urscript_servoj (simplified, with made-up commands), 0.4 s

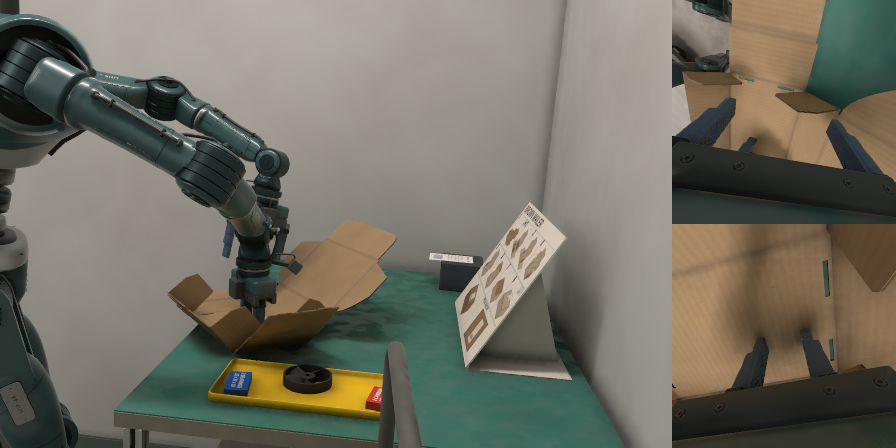R joints 61 36 -98 86 66 -64 53, 439 -177 775, 1 0 -100, 8 -100 0, 40. L joints 85 -2 -119 51 116 -71 139, 502 0 886, -20 -2 -98, 98 3 -20, 110. Torso joints 472. Base. Camera -43 -1393 1251, 47 86 -19, 88 -46 6
right: servoj([1.0678, 0.6224, -1.7125, 1.5021, 1.1500, -1.1234, 0.9229])
right: rq_move(163)
left: servoj([1.4894, -0.0273, -2.0803, 0.8951, 2.0210, -1.2467, 2.4193])
left: rq_move(1)
set_torso([0.472])
set_base([0.000, 0.000, 0.0000])

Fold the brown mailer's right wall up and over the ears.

right: servoj([1.0515, 0.6130, -1.7187, 1.4767, 1.1436, -1.1015, 0.9158])
left: servoj([1.4778, -0.0485, -2.0800, 0.8417, 2.0302, -1.2773, 2.4332])
